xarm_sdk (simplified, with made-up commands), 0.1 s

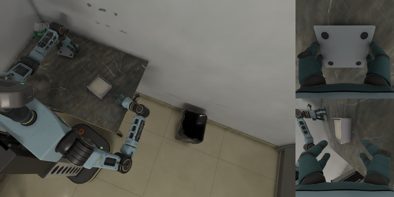R 434 -118 858, 0 87 -50, 0 -50 -87, 80, tips 19 -48 131, 19 48 131, -19 48 131, -19 -48 131. L 537 453 781, 0 0 -100, 35 -94 0, 112, tips 19 66 130, 19 -66 130, -19 -67 130, -19 67 130. Base. Camera 138 -459 2024, 33 15 -93, 59 -81 8
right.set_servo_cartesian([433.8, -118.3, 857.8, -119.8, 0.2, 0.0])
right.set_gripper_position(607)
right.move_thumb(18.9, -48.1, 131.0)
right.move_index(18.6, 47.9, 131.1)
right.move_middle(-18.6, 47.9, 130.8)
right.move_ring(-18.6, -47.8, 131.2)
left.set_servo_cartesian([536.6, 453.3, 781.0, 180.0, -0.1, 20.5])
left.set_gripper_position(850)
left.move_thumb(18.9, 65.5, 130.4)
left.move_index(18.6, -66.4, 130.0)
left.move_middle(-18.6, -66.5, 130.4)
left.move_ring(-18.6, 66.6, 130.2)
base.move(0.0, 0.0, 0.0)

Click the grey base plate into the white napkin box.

right.set_servo_cartesian([433.7, -118.3, 857.7, -119.8, 0.2, 0.0])
right.set_gripper_position(608)
right.move_index(18.6, 48.0, 131.0)
right.move_middle(-18.6, 48.0, 130.7)
right.move_ring(-18.6, -47.8, 131.1)
left.set_servo_cartesian([535.5, 446.6, 803.2, 180.0, 0.0, 20.3])
left.set_gripper_position(769)
left.move_thumb(18.8, 56.9, 133.2)
left.move_index(18.6, -52.2, 134.2)
left.move_middle(-18.6, -58.0, 133.3)
left.move_ring(-18.6, 60.9, 132.3)
